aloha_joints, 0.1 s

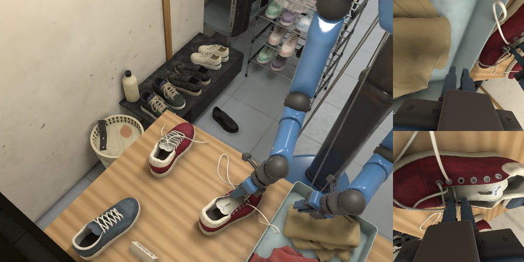R joints -32 24 77 -27 -90 -69, 590 -12 898, 38 -29 -88, 92 20 33, 13. L joints 9 -3 114 32 -102 30, 445 159 910, 18 -50 -85, 45 -72 52, 13. Torso joints 720. Base. Camera 1045 342 2039, -35 -47 -81, -82 57 2
[0.165, -0.051, 1.989, 0.562, -1.783, 0.528, 0.13, -0.562, 0.425, 1.342, -0.464, -1.578, -1.203, 0.14, 0.720, 0.000, 0.000, 0.000]

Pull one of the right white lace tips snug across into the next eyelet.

[0.166, -0.051, 1.988, 0.562, -1.783, 0.527, 0.13, -0.534, 0.379, 1.419, -0.361, -1.521, -1.248, 0.14, 0.720, 0.000, 0.000, 0.000]
